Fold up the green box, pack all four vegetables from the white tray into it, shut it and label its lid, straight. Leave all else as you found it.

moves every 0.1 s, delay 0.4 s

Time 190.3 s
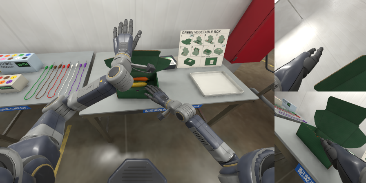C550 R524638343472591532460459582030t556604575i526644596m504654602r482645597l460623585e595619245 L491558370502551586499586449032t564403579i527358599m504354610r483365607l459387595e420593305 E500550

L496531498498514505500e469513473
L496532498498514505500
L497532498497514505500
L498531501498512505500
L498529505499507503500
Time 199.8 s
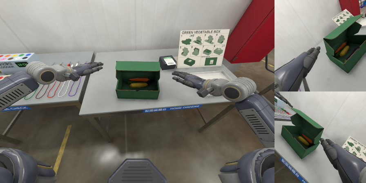C550 R558602339477595519469475592030t556604575i527643597m504654602r482645597l460623585e618592245 L440597357524595519465526410030t555396574i527357597m504346602r482355597l461377585e373558260 E500550

R450494504500495503500e488490544 L551503511499504498500
R449497505500495503500e485492543 L552506510499504498500e521493537
R449499505500495503500e481493543 L552506510499504498500e524496537
R453500505500496502500e479495540 L548506509499503498500e525498534
R471499502501497502500e485498524 L530504505500502499500e516500521
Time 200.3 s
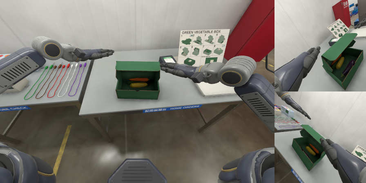C550 R540588337471595513461477589030t556604575i527643596m504654602r482645597l460623585e620579262 L456583362530595511457524413030t555396574i527357597m504346602r482355597l461377585e378552275 E500550

R490499500501499501500 Le506500507
hold
hold
hold
L500500499
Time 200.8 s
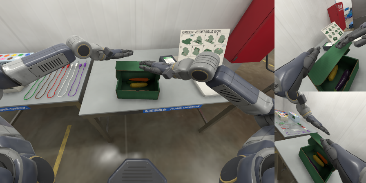C550 R515587339467594510455475586030t556604575i527643596m504654602r482645597l460623585e612575282 L481587367533594507452523415030t555396574i527357597m504346602r482355597l461377585e390549292 E500550

hold
R501500499
hold
hold
hold
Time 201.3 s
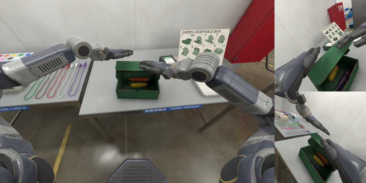C550 R515587340466594510455475586030t556604575i527643596m504654602r482645597l460623585e612575282 L481586367534594507452524416030t555396574i527357597m504346602r482355597l461377585e390549292 E500550

R499503500 L500506496500501500500
R499507501500501500500 L500513493
R499509501500502500500 L500516491500502500500
R499511499500502500500 L500516491
R499518494 L500517487501501499500
R500526488 L500517482502500500500e494503492
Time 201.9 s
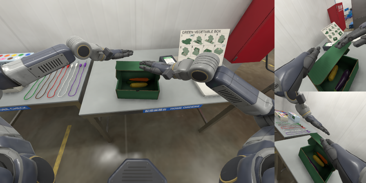C550 R515588340466594510455475586030t556604575i527643596m504654602r482645597l460623585e612576282 L481587367534594507452524416030t555396574i527357597m504346602r482355597l461377585e390550292 E500550

R500534485e502523482 L500518481505500500500e492502490
R500540486e500525479 L501520482508500500500e492508489
R499542491e498526480 L501522484508500500500e493517490
R499540495r499498503e496524483 L501521486506500500500e494523491
R500531498r499497504e497517487 L501516488502500500500e497517494
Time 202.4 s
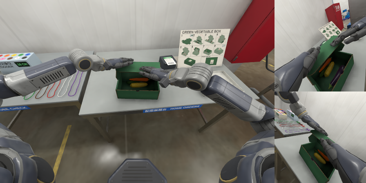C550 R515596338467594511457475587030t556604575i527643596m504654602r482646596l460623585e612582279 L481597360534594508450525417030t555396574i527356597m504346602r482355597l461377585e387554288 E500550

R500521499e497510493 L500513489497500500500e499504497
R500517500r498496504e498507495 L493513492490501501500m500503503e500484501
R501518501r497497503e498507495 L487512495484500501500e502473504
R501518502r497499501e498506495 L490506499482499501500i499501501m500502501l500501501e505478508
R500516501e498506496 L497501500482500500500m500499498e508490511
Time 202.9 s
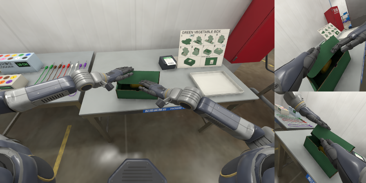C550 R515617334466593512457474587030t556604575i527643596m504654602r484647596l460623585e611595269 L481608353535592518450534420030t555396574i527356596m504346602r482355597l461377585e383562283 E500550

R500511500e498504498 L501501498487501500500m500498497l499501501
R500506498r497500499e499503498 L501505496493500500500l499501502
R500501494e500501497 L500509494496500500500m500500499
R502497490e503500494 L500512494498500500500i500499500m500499500l499501501
R512491478r499503496e511494480 L500514494500500500500m500500501r500501502l499501501
